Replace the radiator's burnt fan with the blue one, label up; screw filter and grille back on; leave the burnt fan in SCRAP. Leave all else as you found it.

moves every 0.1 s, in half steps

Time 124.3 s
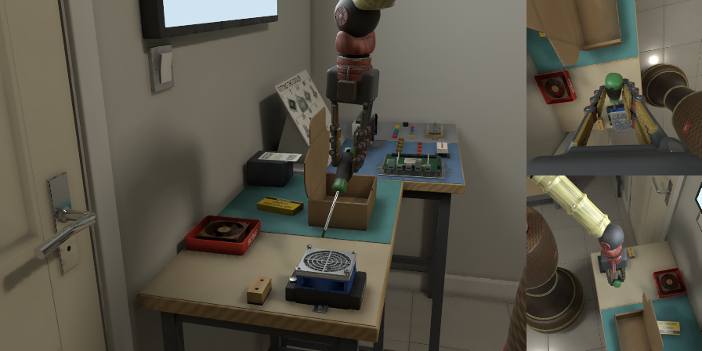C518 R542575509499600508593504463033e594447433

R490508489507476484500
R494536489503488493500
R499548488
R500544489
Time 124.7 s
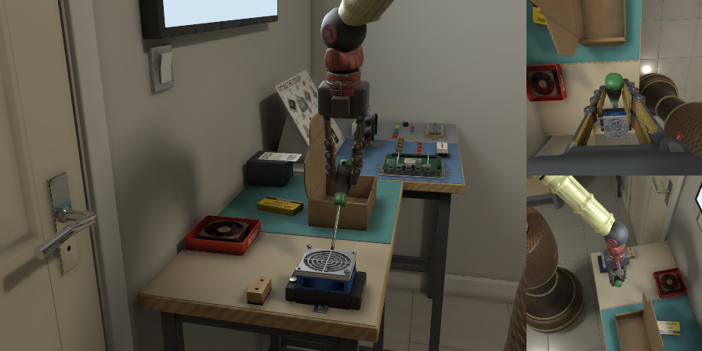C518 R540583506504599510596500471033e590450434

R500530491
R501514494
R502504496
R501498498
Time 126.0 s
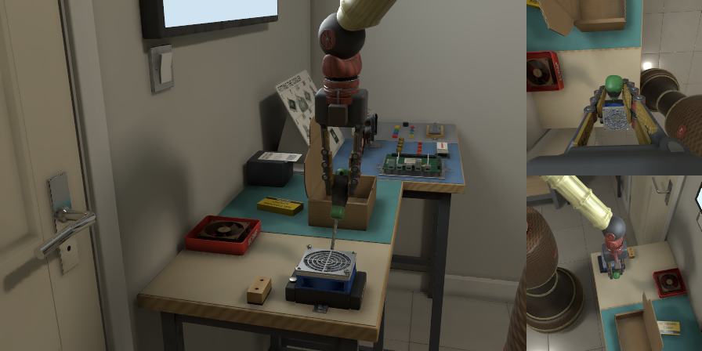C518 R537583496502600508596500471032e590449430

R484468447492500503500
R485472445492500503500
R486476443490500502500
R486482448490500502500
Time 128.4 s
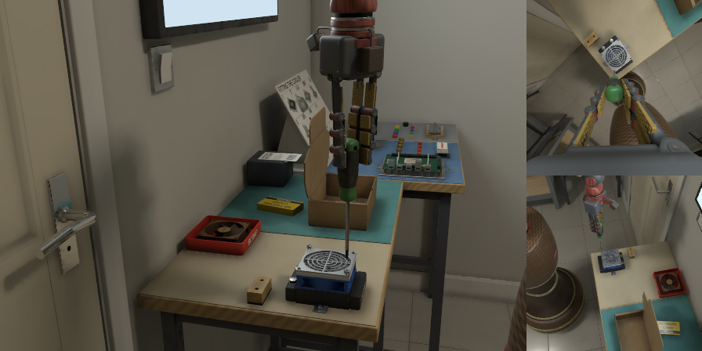C518 R534557451500600500579500562031e609434402

hold
hold
R504496502500500500500
R504496500
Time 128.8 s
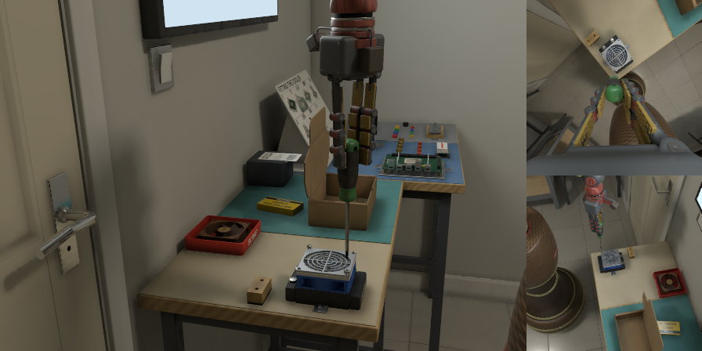C518 R534557452500600499579500562031e609434402

R506496501
R506496501
hold
hold
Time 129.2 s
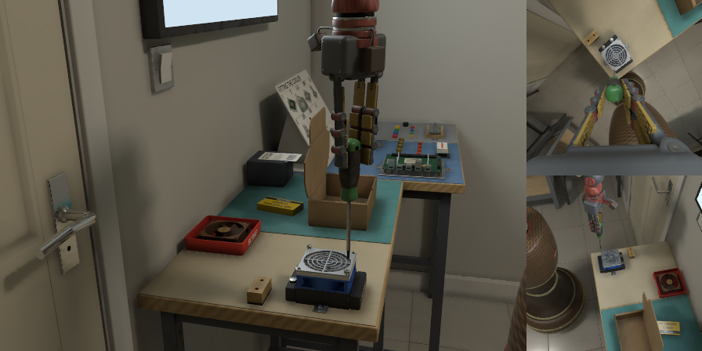C518 R535557452500600499579500562031e609434402

R502516501502500501500
R501534503
R503536503
R503522503500508500500
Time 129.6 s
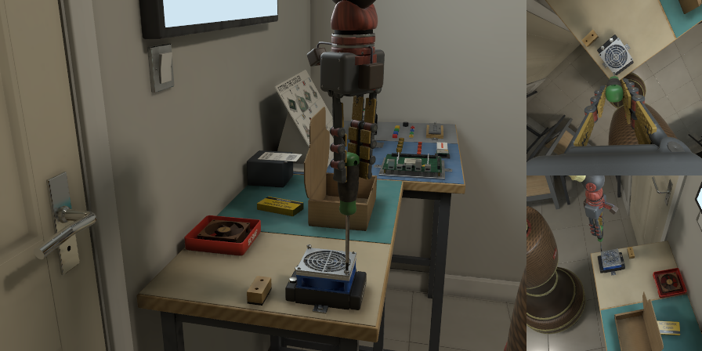C518 R534563452500600500579500561031e607435403

R504508500500546500500
R505506498500588500500
R505506498500610500500
R504504500500614500500
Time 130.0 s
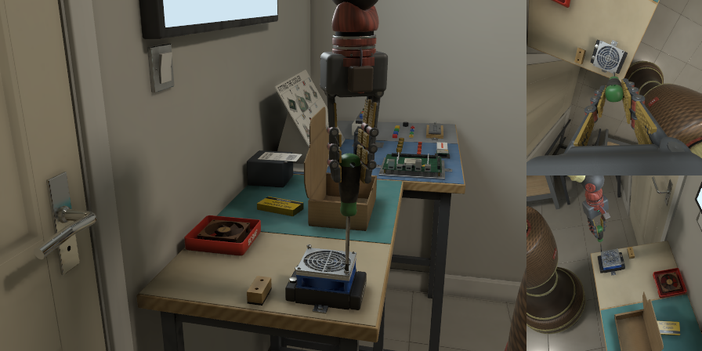C518 R535564452500600500600500503031e606435403

R504504500498614499500
R504504500498614499500
R504504500500614500500
R505504498500614500500
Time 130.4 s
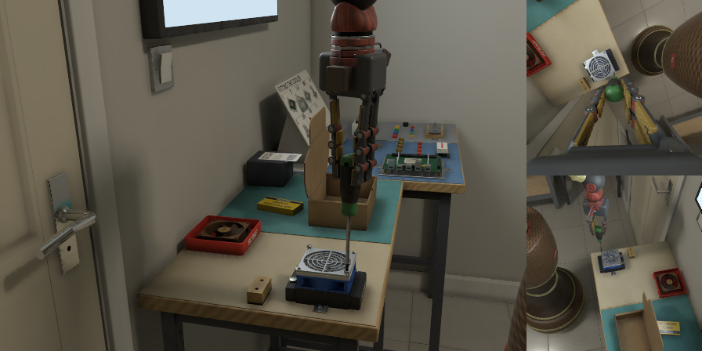C518 R535564452500600500569500428031e606435404

R504504500499616502500
R504504500499616502500
R504504500499614502500
R503504499500614500500
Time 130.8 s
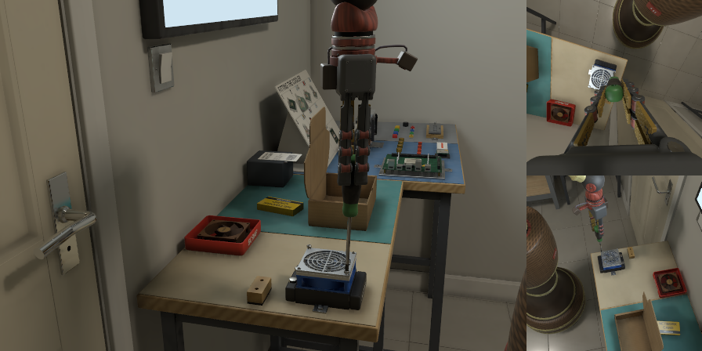C518 R535564452500600500493500400031e606434404

R503504499500614500500
R504504500499614502500
R504504500501614503500
R504504500502616501500
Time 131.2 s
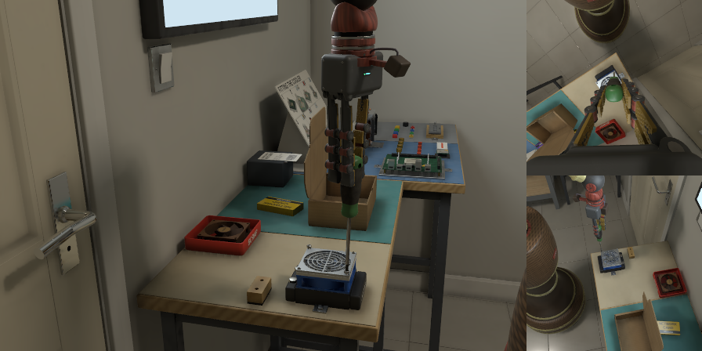C518 R535564452500600500421500438031e606434404

R504504502500616500500
R504504502500614500500
R504504500500614500500
R504504500502614501500
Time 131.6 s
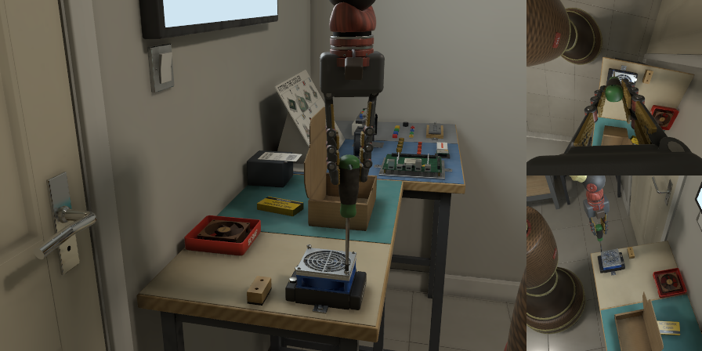C518 R534564452500600500402500518031e605434404

R506504501502614501500
R506504501500614500500
R504504502500616500500
R504502500500608500500
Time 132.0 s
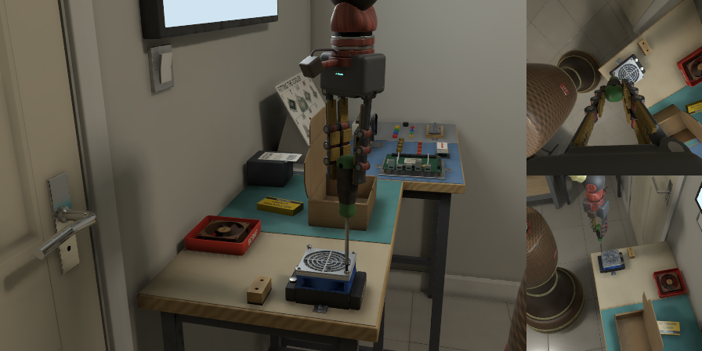C518 R534564452500600500447500585031e605434404

R504494500500568500500
R504484500503518499500
R504482500501458498500
R505488498501412498500
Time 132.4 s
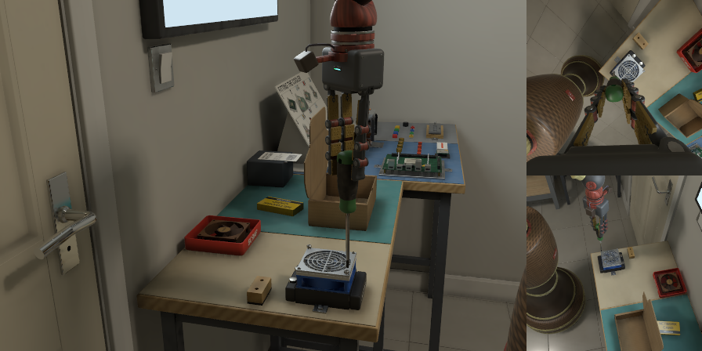C518 R535562452500600500445500583031e606433404

R504496500500392500500
R502498501500388500500
R502498501500386500500
R503498499500386500500
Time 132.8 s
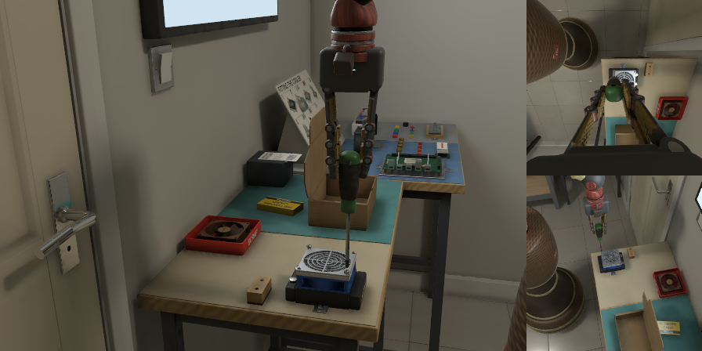C518 R534562452500600500401500515031e606433404

R504498500501388498500
R504496500501388498500
R504496502500386500500
R504498502500386500500
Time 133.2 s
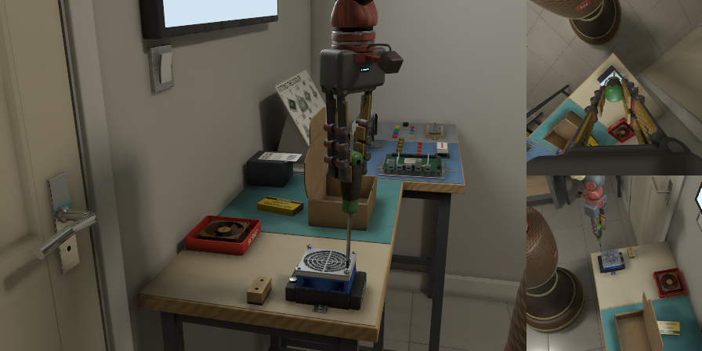C518 R535562452500600500422500437031e606433404

R504498502500386500500
R503496499501386498500
R502496501502386501500
R502496501502386501500
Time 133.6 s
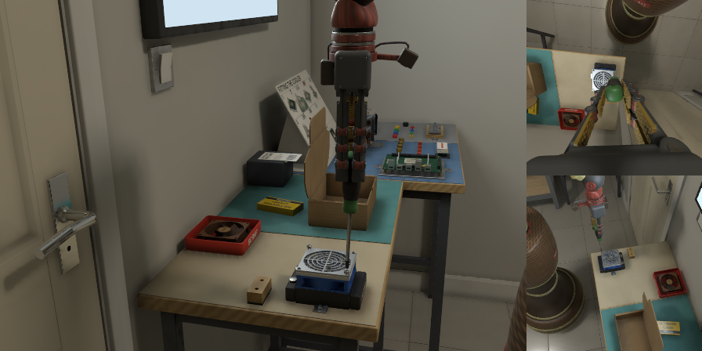C518 R535562452500600500495500400031e606432404

R504496502500388500500
R504498500501388498500
R504498502501386498500
R502498501501386498500
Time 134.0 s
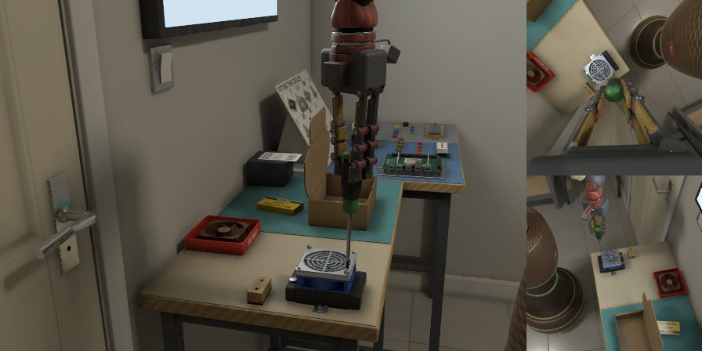C518 R535562452500600500571500429031e606432404

R502496501500386500500
R504498500500386500500
R504498500500386500500
R503498499500388500500
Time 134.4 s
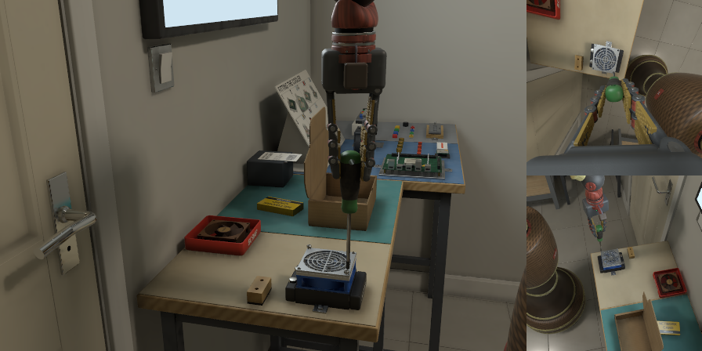C518 R535562452500600500600500505031e606432404

R502496501500388500500
R502498501502394501500
R504506502502432501500
R504512500500482500500
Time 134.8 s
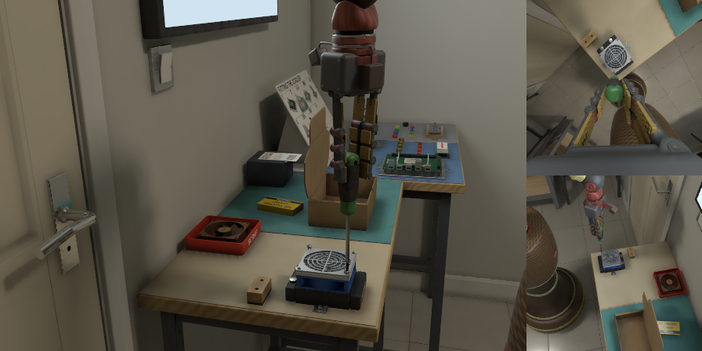C518 R535563452499600500579500561031e605432404

R503510499500542500500
R504506500500588500500
R504506500498610499500
R504504502497616501500
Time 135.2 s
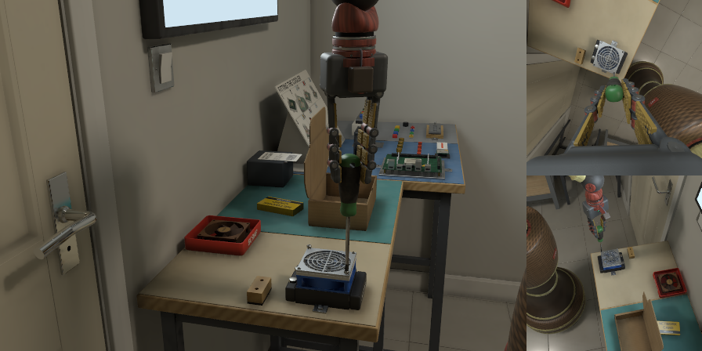C518 R535564452500600500600500503031e605432405

R504504500498616499500
R504504500500616500500
R504504500500616500500
R504504500499616502500
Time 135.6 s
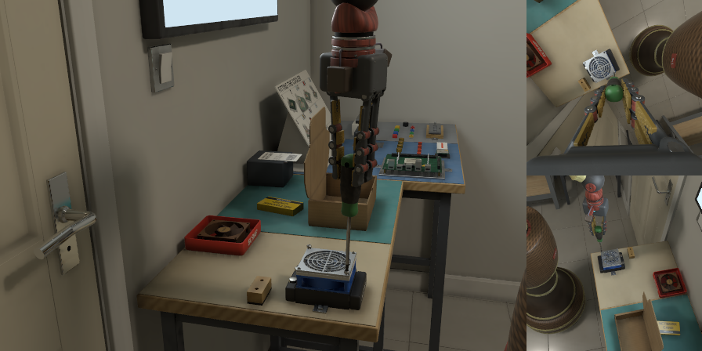C518 R535564452500600500569500428031e605432405

R503504499499616502500
R503504499499616502500
R502504501499614502500
R504504502499614502500
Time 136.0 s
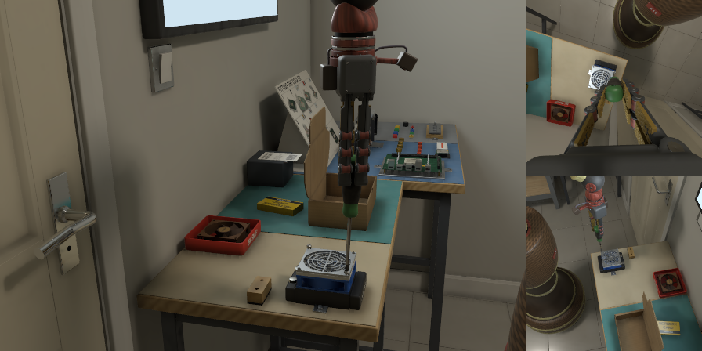C518 R535564452500600500493500400031e604432405

R504504502499616502500
R503504499499616502500
R503504499502616501500
R503504499502616501500
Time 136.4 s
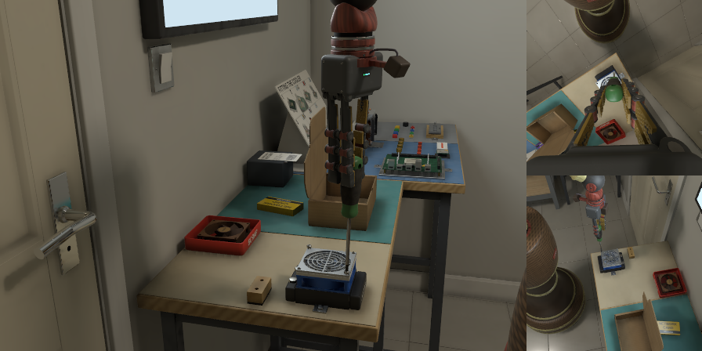C518 R534564451500600500421500439031e604432405

R504504502499616502500
R504504502499616502500
R504504502500616500500
R504504502502616501500
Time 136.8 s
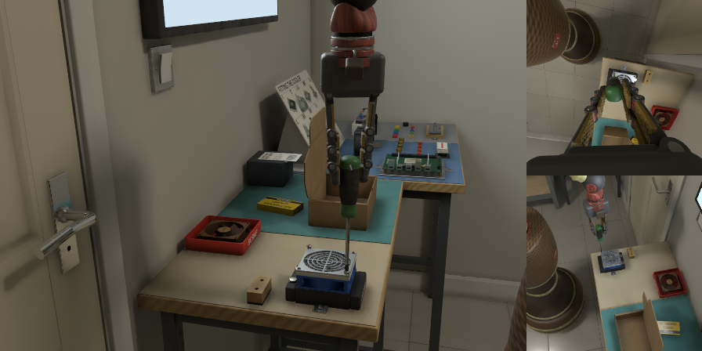C518 R534564452500600499402500518031e604432405

R504504502502616501500
R504504502500614500500
R504504502500614500500
R506504501500608500500
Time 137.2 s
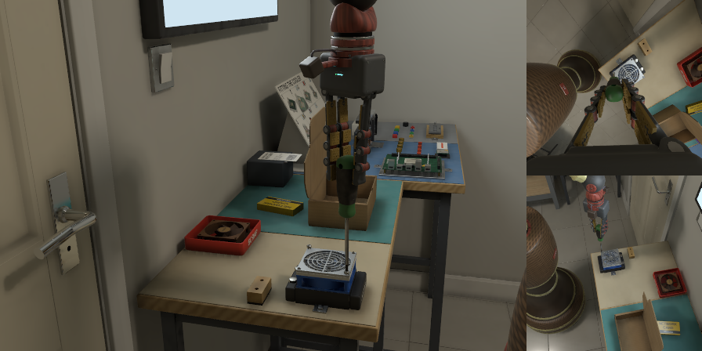C518 R534564452500600499446500584031e604432405

R506504501502570501500
R504504500503528499500
R504504500501506498500
hold
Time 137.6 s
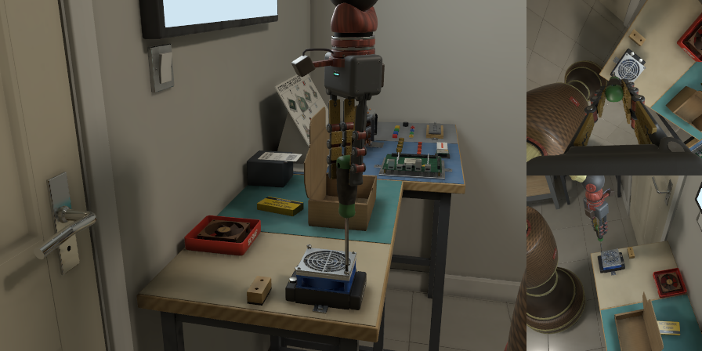C518 R534564452499600500465500594031e604432405

hold
R504494500
R504484500501492498500
R504482500501454498500
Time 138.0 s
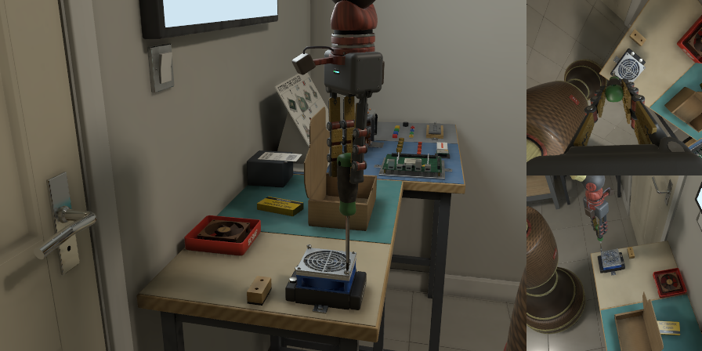C518 R534562452500600500459500591031e605431405

R503488499500412500500
R504496500500392500500
R504498500500388500500
R503498499501386498500
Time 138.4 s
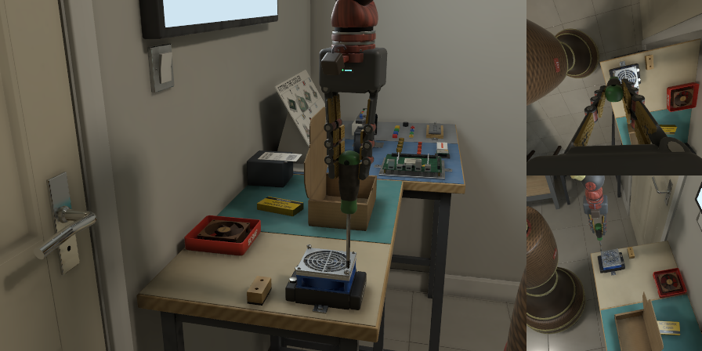C518 R535562452500600500407500536031e605431404

R502496501503386499500
R504496502500388500500
R504498500500388500500
R504498500500386500500
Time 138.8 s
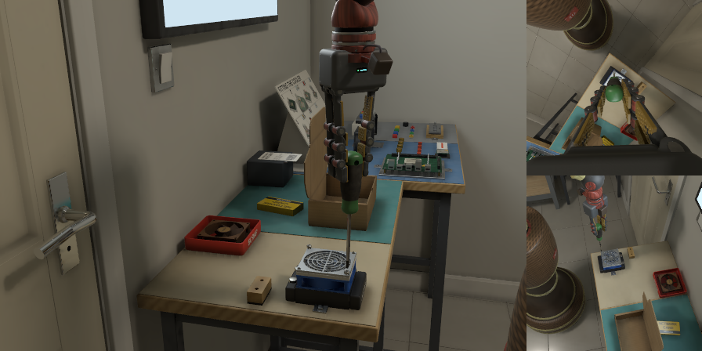C518 R535562452500600500411500455031e605431404

R504498502501386498500
R504496502501386498500
R502498501500386500500
R502498501500386500500
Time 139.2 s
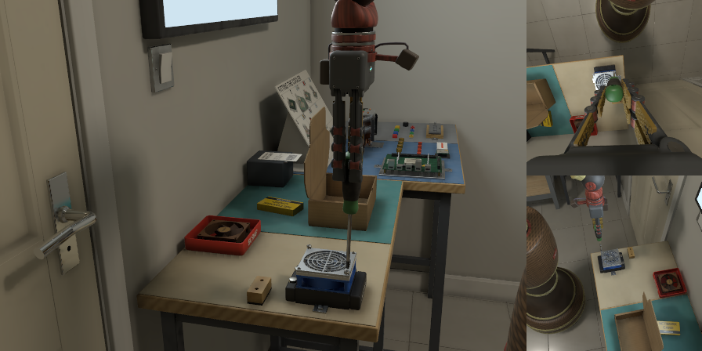C518 R535562452500600500474500403031e605431405

R504498502500388500500
R504496502502388501500
R502496501502386501500
R503496499501386498500
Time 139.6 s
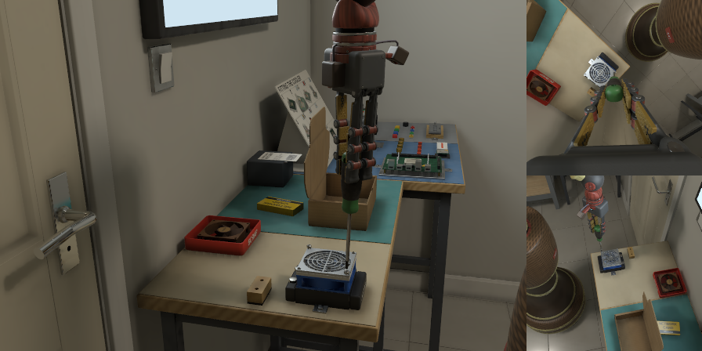C518 R535562452500600500554500416031e605430404

R503498499501386498500
R502498501500386500500
R504496502500386500500
R504496502500388500500
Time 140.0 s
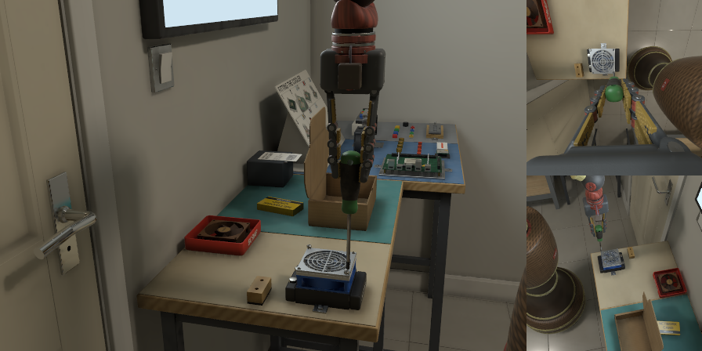C518 R535562452500600500599500484031e604430405

R502496501502388501500
R502498501502386501500
R502498501501394498500
R503506499501432498500
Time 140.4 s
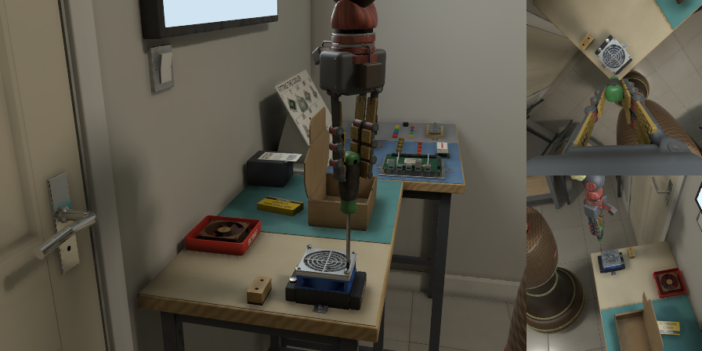C518 R535563452500600500582499557031e604430405

R502512501500482500500
R504510500499542502500
R506506501499590502500
R504506500500610500500e496508505
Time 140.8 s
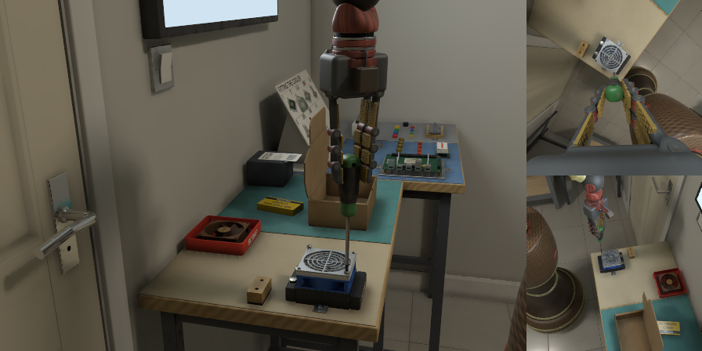C518 R535564452499600500597501523031e604431405

R504504500498614499500
R504504500500616500500
R504504500499616502500
R504504500499616502500
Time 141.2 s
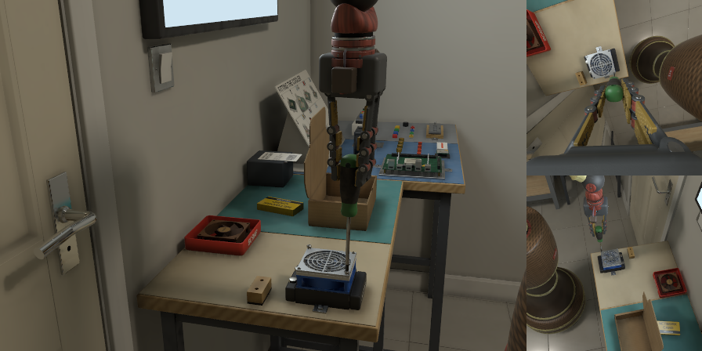C518 R535564452500600500583500444031e604431405

R504504500499616502500
R504504500499616502500
R503504499499616502500
R503504499499616502500
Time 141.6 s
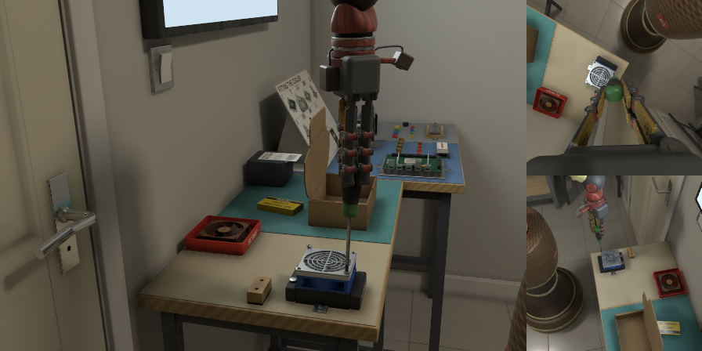C518 R535564452500600500513500401031e604431405

R503504499499614502500
R504504500501614503500
R504504500501616503500
R504504500501616503500
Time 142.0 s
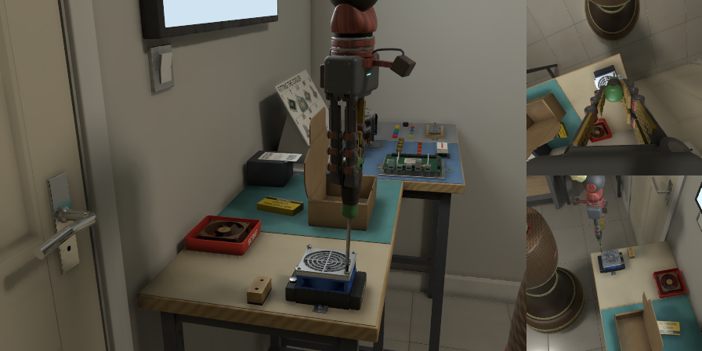C518 R535564451500600500436500423031e604431405

R504504502499616502500
R504504502499616502500
R504504502502616501500
R504504500502616501500
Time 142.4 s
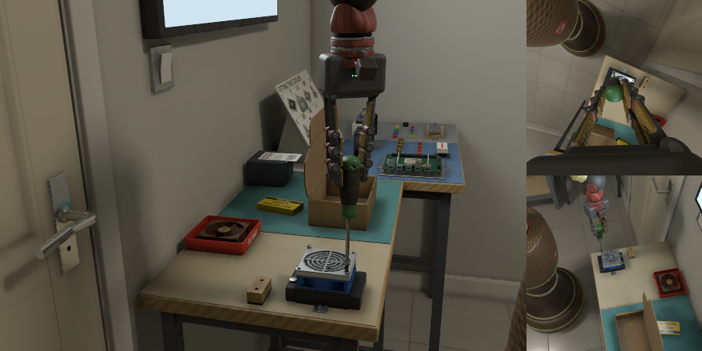C518 R534564452500600500400500497031e603431406

R504504500502616501500
R504504500500616500500
R504504500500616500500
R504504500499616502500
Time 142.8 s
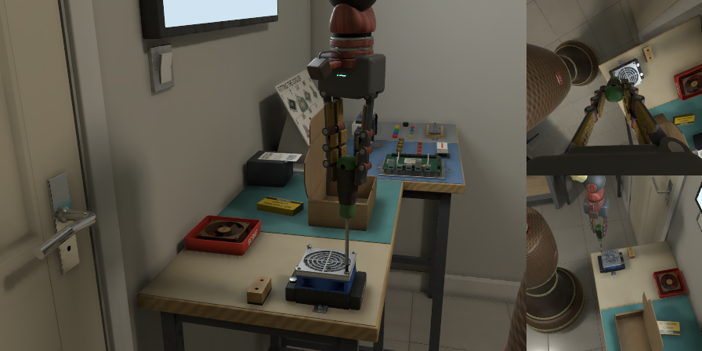C518 R534564452500600500431500572031e603431406

R506502501501608503500
R504492500500568500500
R504484500500520500500
R504482500501460498500
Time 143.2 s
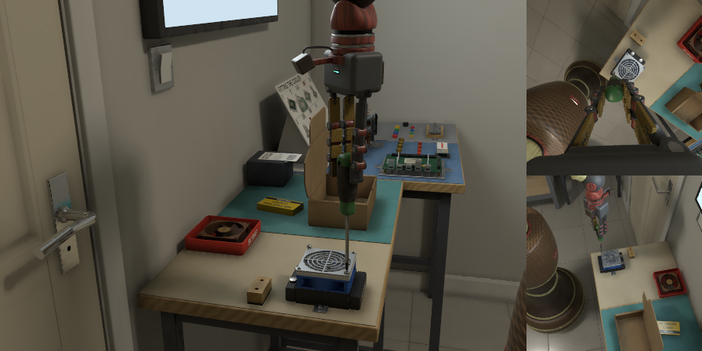C518 R534563452500600500460500592031e604431405

R504486500500412500500
R503490499500390500500
R503494499500388500500
R503494499501388498500
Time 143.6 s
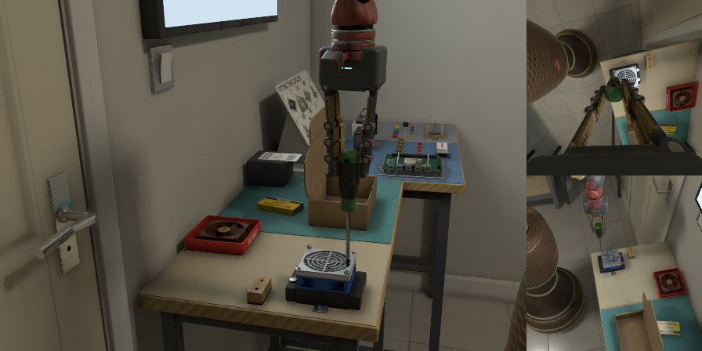C518 R535561452500600500407500536031e605430404

R504494502501386498500
R504494502500386500500
R504494500500386500500
R504492500500386500500
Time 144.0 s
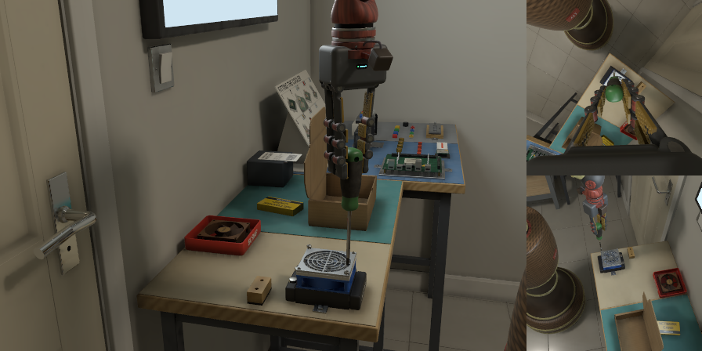C518 R535561452500600500411500454031e605430404

R504492500500386500500
R504494502500388500500
R502494501503388499500
R502492501503386499500
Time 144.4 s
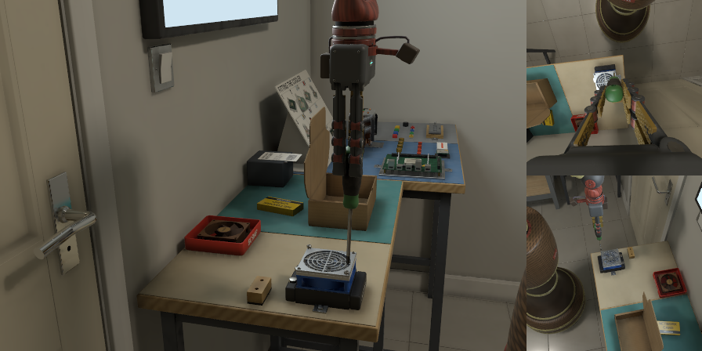C518 R535560452500600501474501404031e606430404

R502492501501386498500
R504492502500386500500
R504494502500386500500
R504494502500388500500
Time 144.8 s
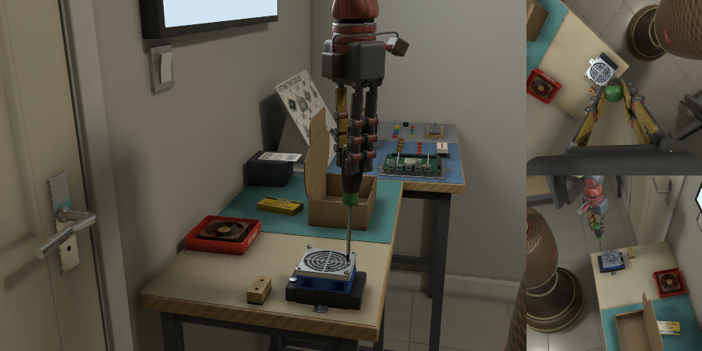C518 R535559452500600500554500416031e606429404

R502494501501388498500
R502492501501386498500
R502492501500386500500
R502494501500386500500
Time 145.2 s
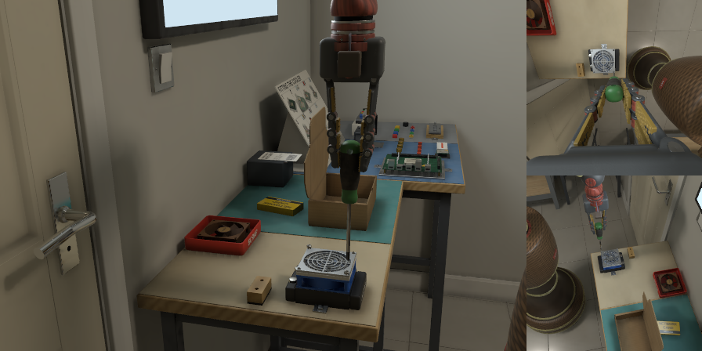C518 R535558452500600500599500484031e606429404

R504494500500386500500
R504494500500386500500
R502494501500394500500
R502494501502434501500
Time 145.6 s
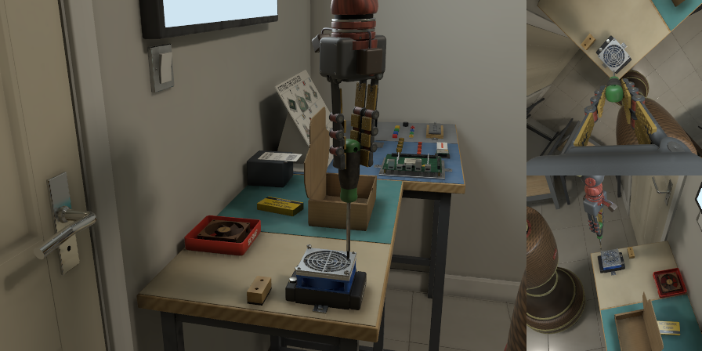C518 R535558452500600500582500558031e606429404

R503496499502476501500
R504496500500496500500
hold
hold
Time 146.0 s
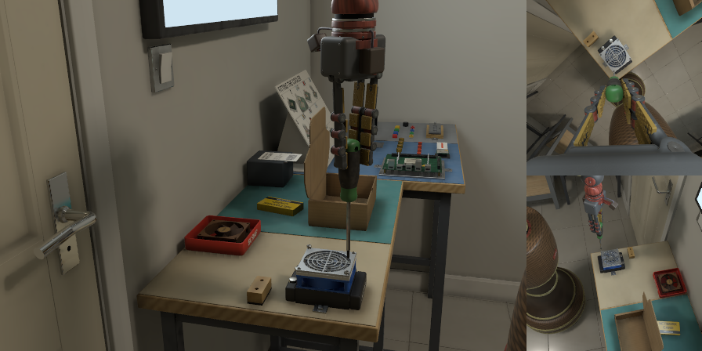C518 R535557452500600500579500561031e606429403

Re497512501
hold
R503506499
R500526500
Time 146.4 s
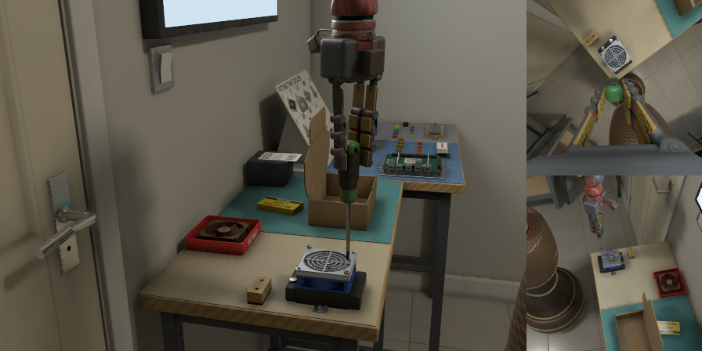C518 R535559452500600500579500561031e606430403

R500536500
R501530503
R504516502499524502500
R506506501499568502500
